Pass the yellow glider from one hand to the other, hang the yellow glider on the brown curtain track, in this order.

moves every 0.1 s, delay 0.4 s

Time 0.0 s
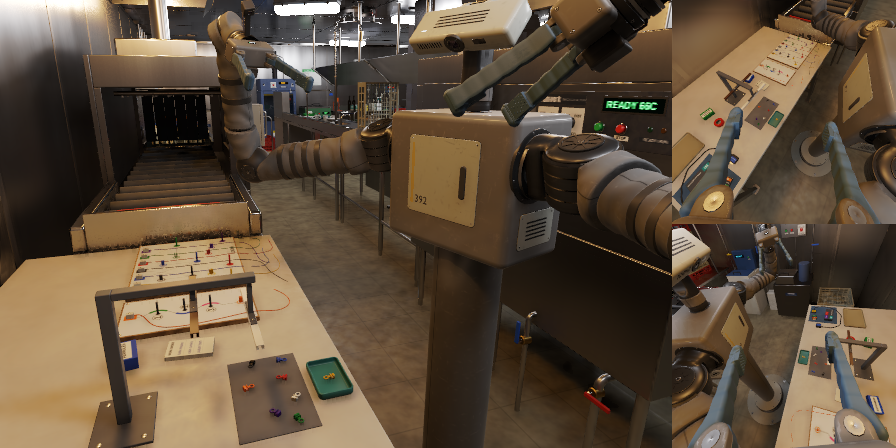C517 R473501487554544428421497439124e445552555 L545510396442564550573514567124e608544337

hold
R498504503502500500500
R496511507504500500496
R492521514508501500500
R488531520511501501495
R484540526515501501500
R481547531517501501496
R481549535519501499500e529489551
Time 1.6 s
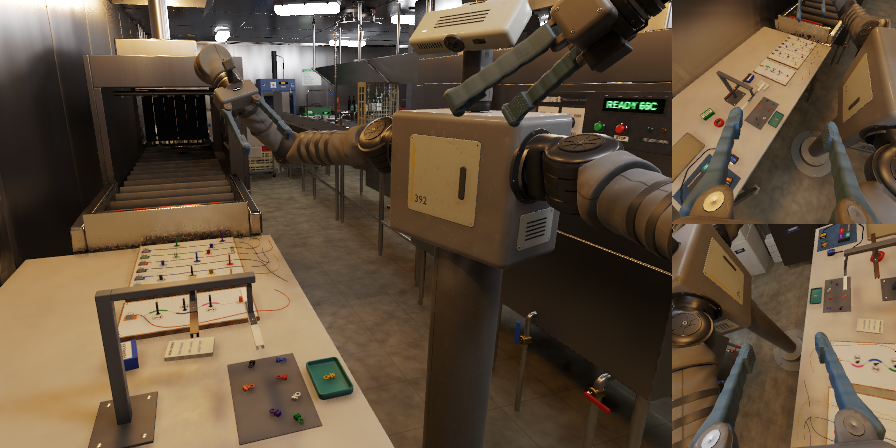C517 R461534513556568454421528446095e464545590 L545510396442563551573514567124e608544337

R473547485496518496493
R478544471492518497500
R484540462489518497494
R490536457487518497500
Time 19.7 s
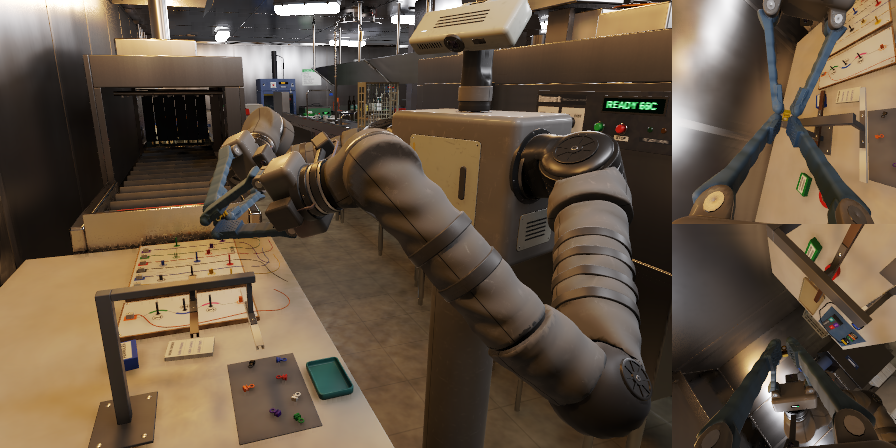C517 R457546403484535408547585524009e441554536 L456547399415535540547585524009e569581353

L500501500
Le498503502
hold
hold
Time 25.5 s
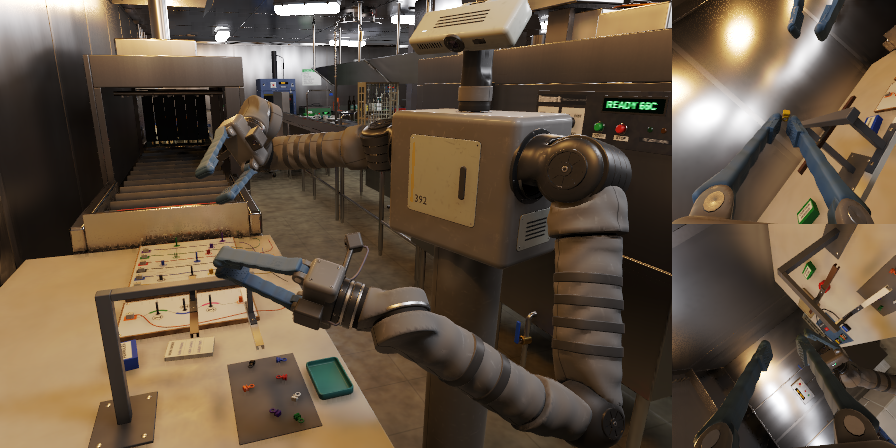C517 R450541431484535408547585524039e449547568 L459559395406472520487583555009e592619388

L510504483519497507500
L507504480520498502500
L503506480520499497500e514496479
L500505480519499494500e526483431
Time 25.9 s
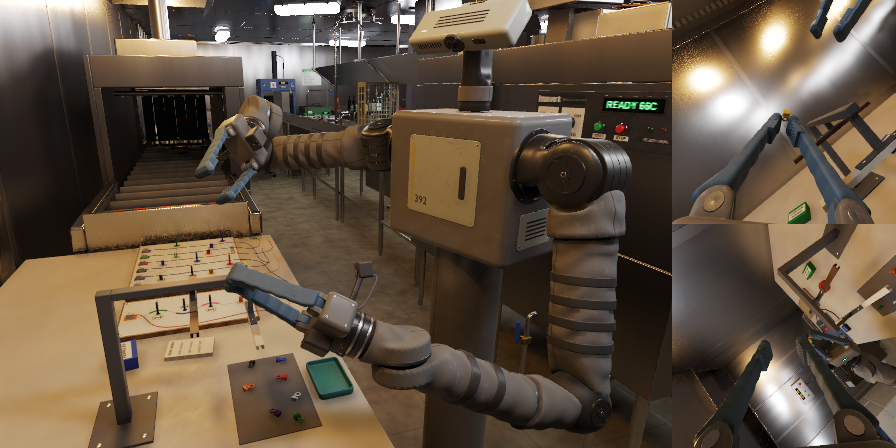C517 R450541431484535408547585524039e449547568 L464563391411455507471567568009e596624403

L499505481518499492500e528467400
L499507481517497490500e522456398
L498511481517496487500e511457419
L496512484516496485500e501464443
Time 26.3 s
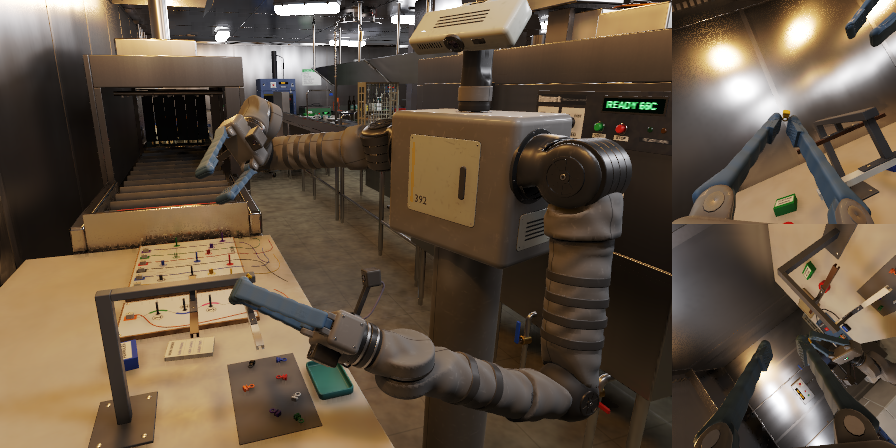C517 R450541431484535408547585524039e449547568 L466565384412454493468548582009e597626412

L494512488516497485500
L493511491516497485500
L492512493516497484500
L491512494515497484500
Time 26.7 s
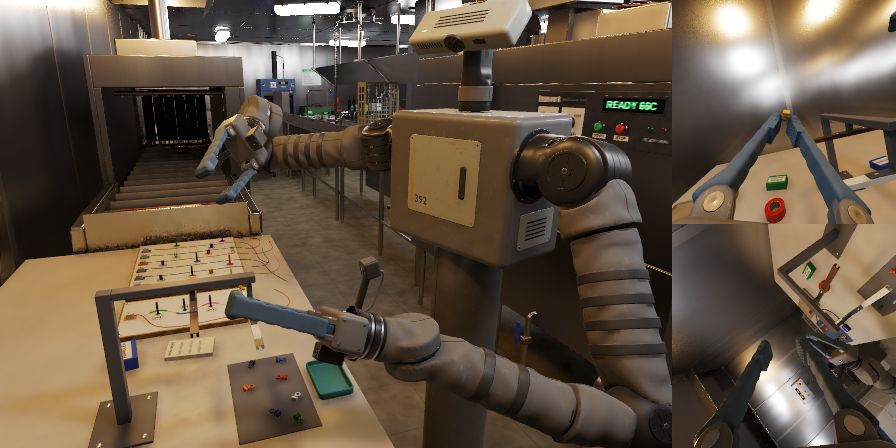C517 R450541431484535408547585524039e449547568 L465567377407467482471533590009e605614380

L490513496515497484500
L489515497515497484500
L489516498515497483500
L490516499514498483500
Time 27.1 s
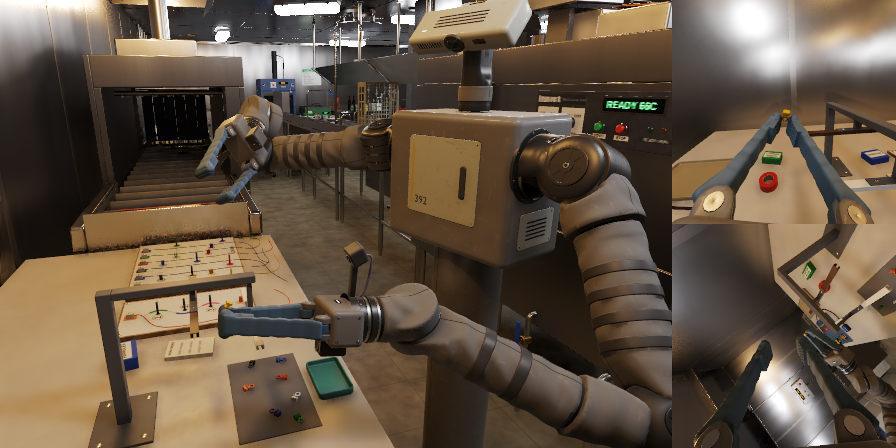C517 R450541431484535408547585524039e449547568 L463571374404490474472520594009e602605368

L491516501513499483500
L491516503511499484500
L492516505509499487500e476497502
L492518509506500491500e482503507
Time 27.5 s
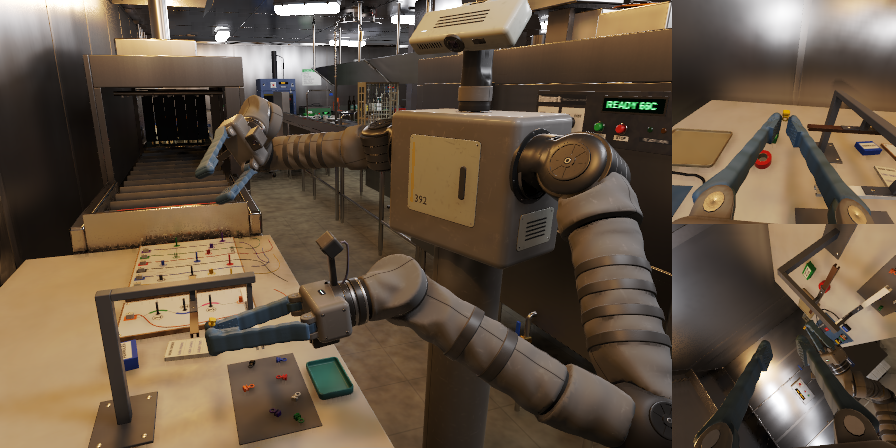C517 R450541431484535408547585524039e449547568 L459577372406514470471508595009e593601364

L492519511504500495500
L493514512
L495508511
hold
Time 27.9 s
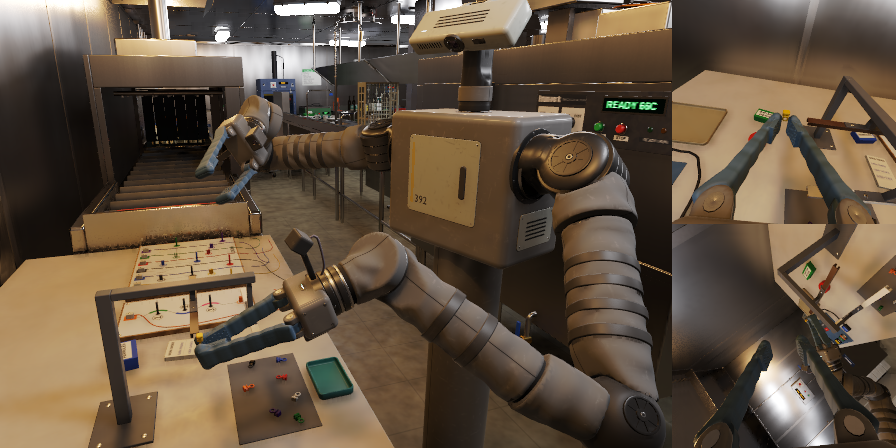C517 R450541431484535408547585524039e449547568 L456583374410535473471500596009e582599363

L499500503
hold
hold
L500500500
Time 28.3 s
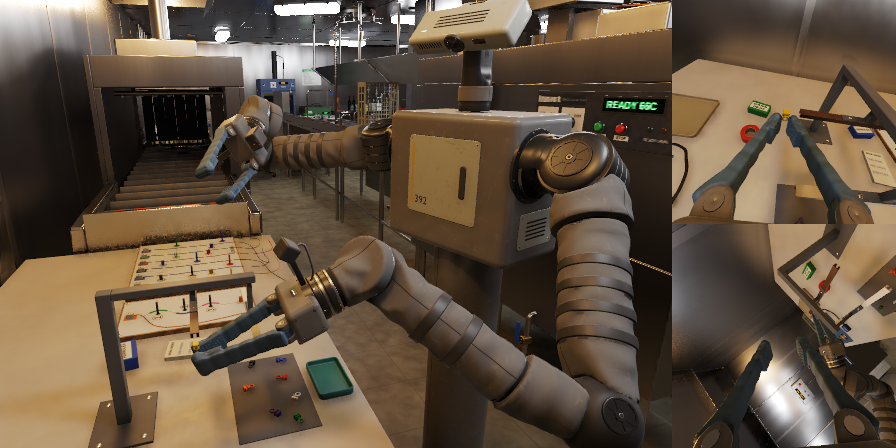C517 R450541431484535408547585524039e449547568 L454587378411537473471499596009e580601366

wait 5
L499499501498500501500
L498498503497500502500
L498498505497500502500
L498499505
L499500504499501501500
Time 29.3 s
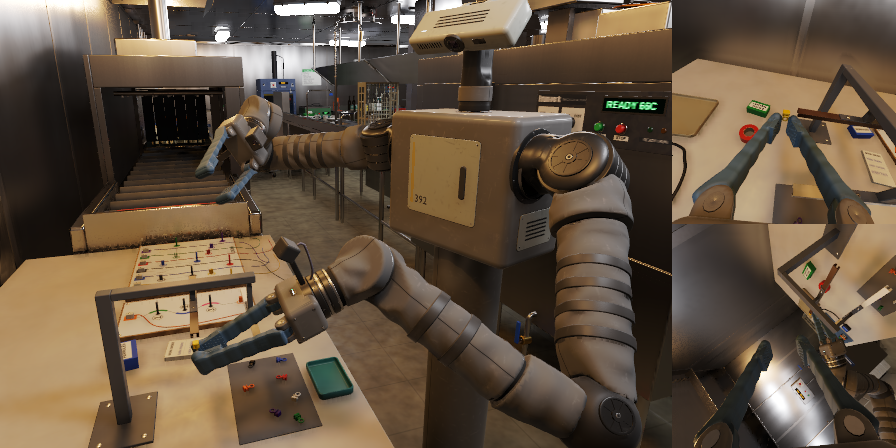C517 R450541431484535408547585524039e449547568 L453587378411537473471499596009e580601366

L499500502
hold
hold
hold
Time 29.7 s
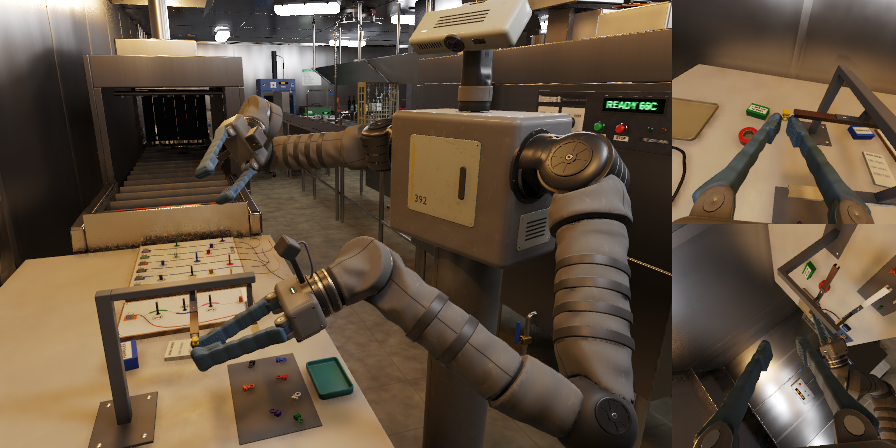C517 R450541431484535408547585524039e449547568 L453586379410535472471501596009e579602367

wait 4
L500500501
hold
L500500502
L499500502
L499500502
hold
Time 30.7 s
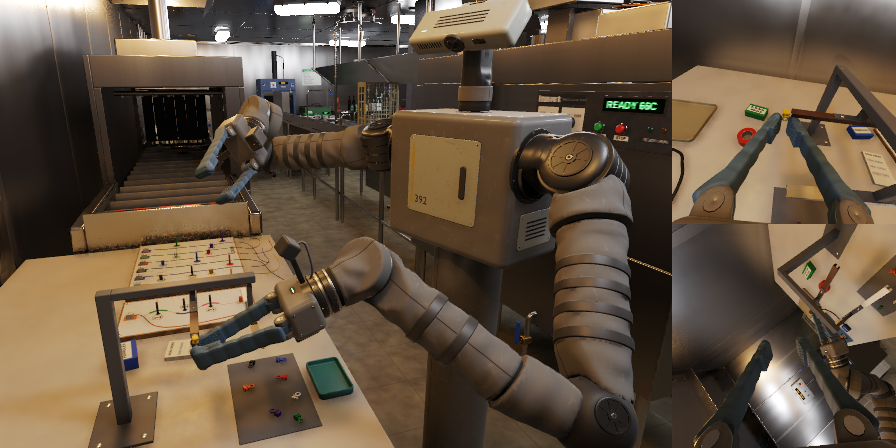C517 R450541431484535408547585524039e449547568 L452586380410534473472502596009e579602367

L500500501
hold
hold
hold
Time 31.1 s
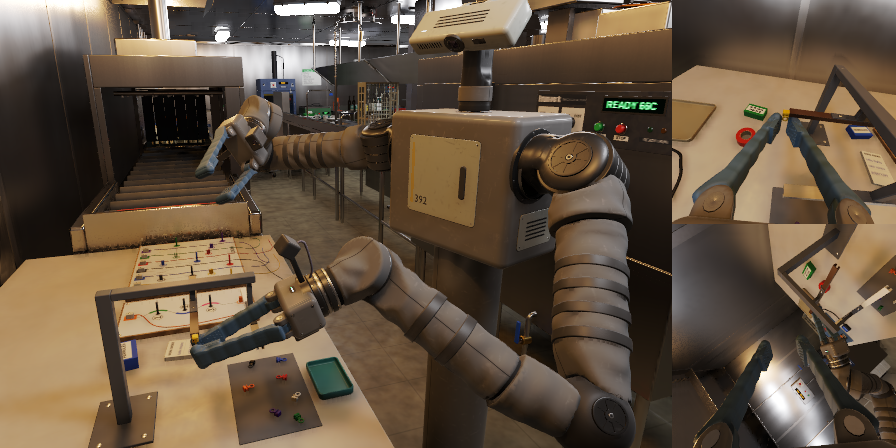C517 R450541431484535408547585524039e449547568 L452586381410534473472502596009e579602367

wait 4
L500500502
L499500505
L498500508
L497500510
L496500511
L496500511
L497500510
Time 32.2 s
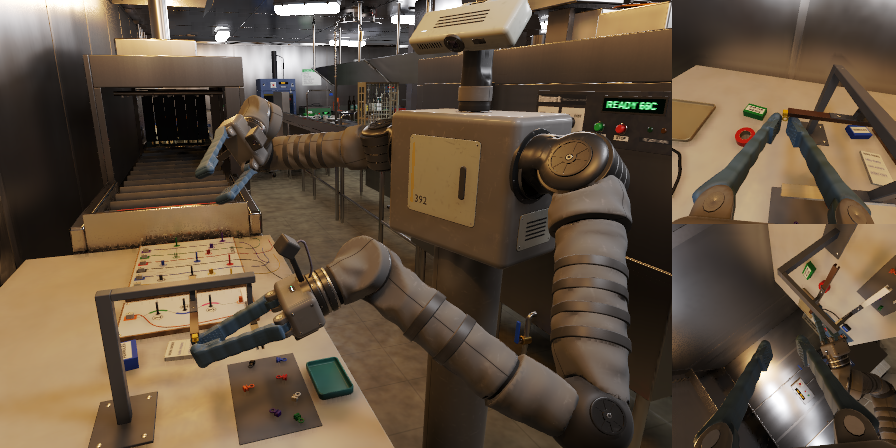C517 R450541431484535408547585524039e449547568 L452586381410534473472502596009e578602368

L498500508
L498500506
hold
hold
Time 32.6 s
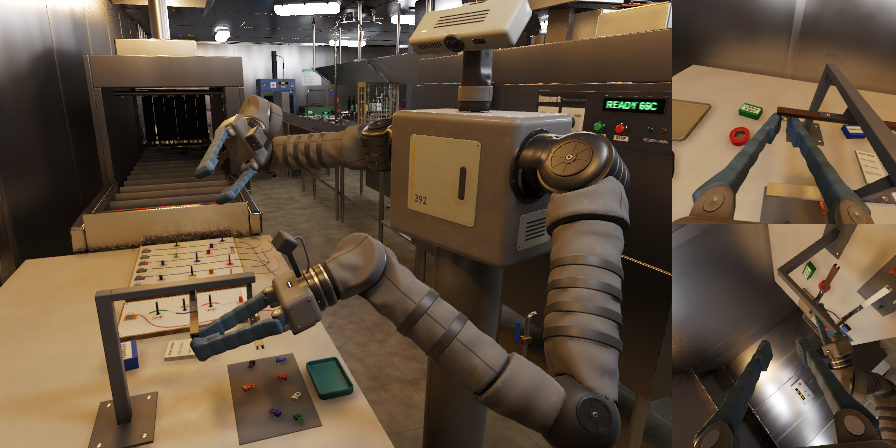C517 R450541431484535408547585524039e449547568 L451586385410534473472502596009e576604370

hold
L500500500500500500513
hold
hold
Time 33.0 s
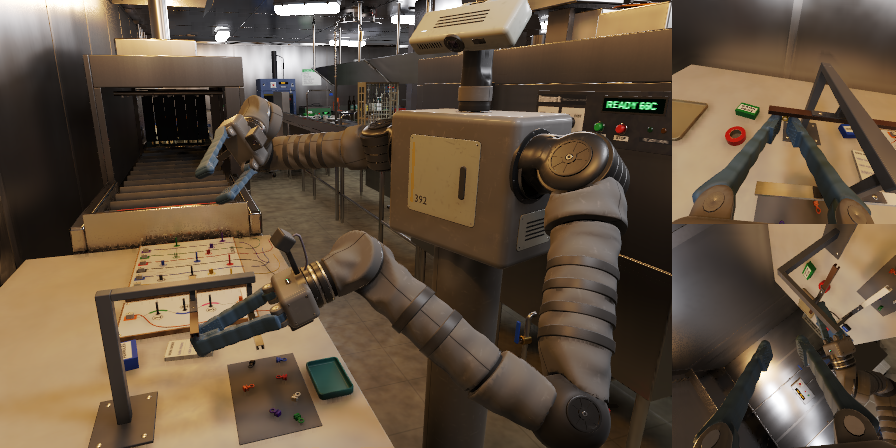C517 R450541431484535408547585524039e449547568 L450586387410534473471502596009e574604372

hold
L502500500
L508500502
L517499504500500500508
L526493503e515505500
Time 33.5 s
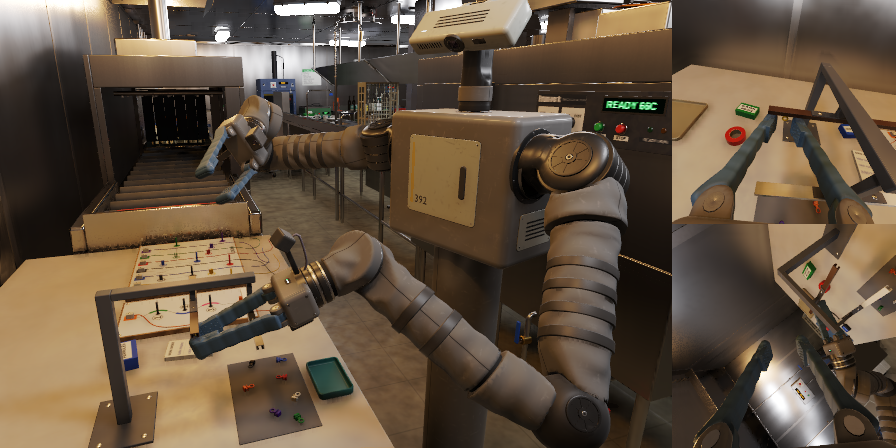C517 R450541431484535408547585524039e449547568 L450586387410534473471502596022e574604372

L533485501500500500506
L534478498
L532476496500500499504
L526479496
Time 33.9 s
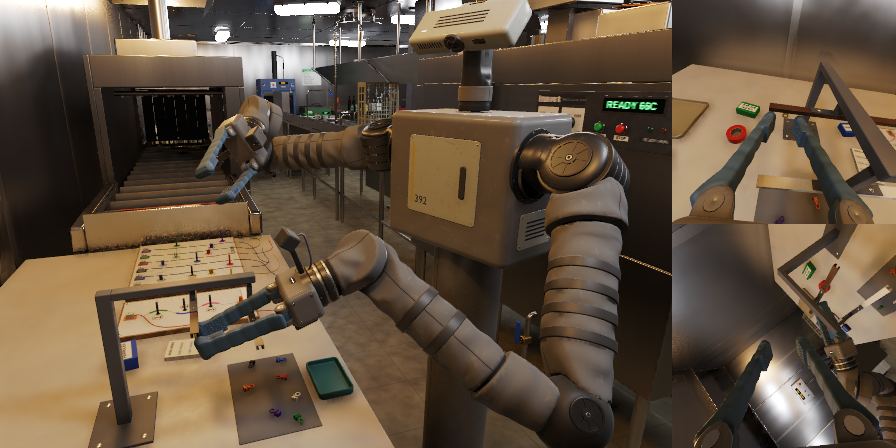C517 R450541431484535408547585524039e449547568 L453586388410534473472502596030e576605371

L520483496
L512490498500499500500
L505495499
hold
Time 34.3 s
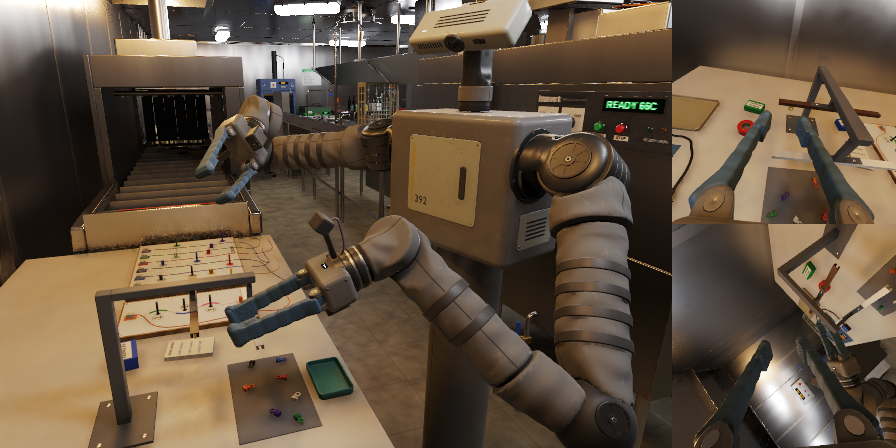C517 R450541431484535408547585524039e449547568 L465580388410534473472502596040e582605369

hold
hold
hold
hold
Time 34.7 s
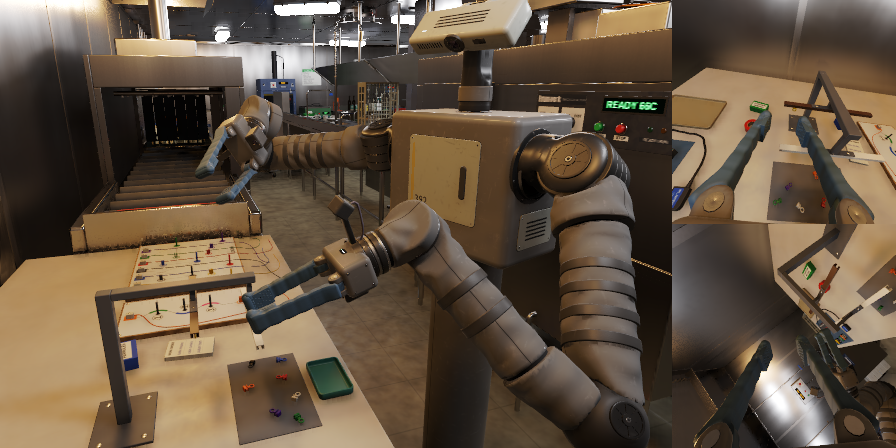C517 R450541431484535408547585524039e449547568 L470575387410534472471502596040e583604368

hold
hold
hold
hold
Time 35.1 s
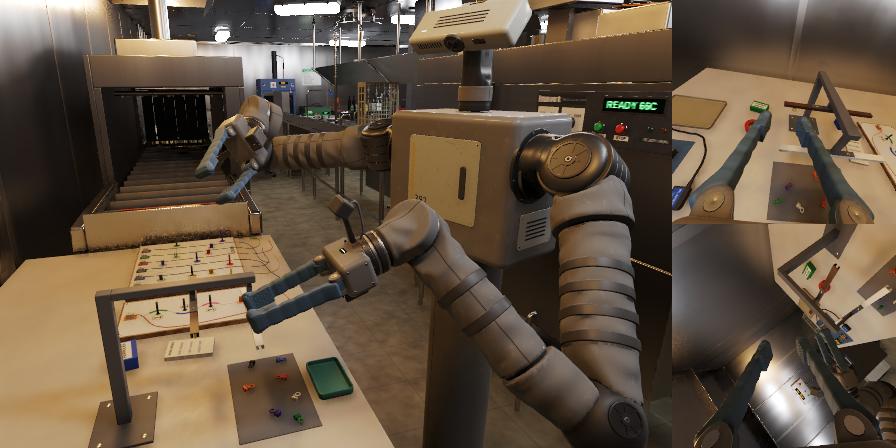C517 R450541431484535408547585524039e449547568 L470575387410534472471502596040e583604368

hold
hold
hold
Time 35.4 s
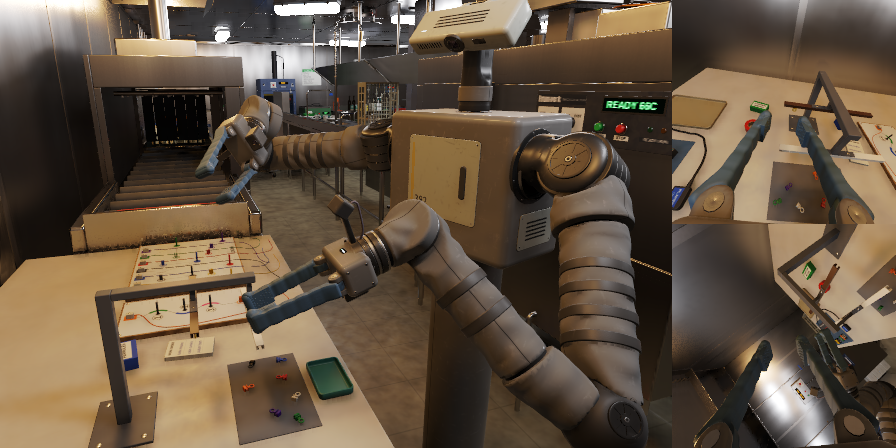C517 R450541431484535408547585524039e449547568 L470575387410534472471502596040e583604368

hold
hold
hold
hold
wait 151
done
